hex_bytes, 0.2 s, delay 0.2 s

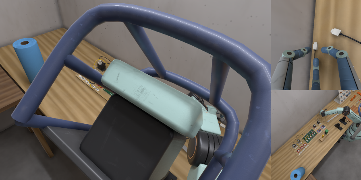R 470 774 588, 74 67 6, -65 74 -16, 34, tips 0 -25 147, 22 13 147, -21 13 146. Base. Camera 1679, 3 69 73, 100 -4 0

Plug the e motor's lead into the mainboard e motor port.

7C37D48508498DD968C67800800800800800800800800800800800800
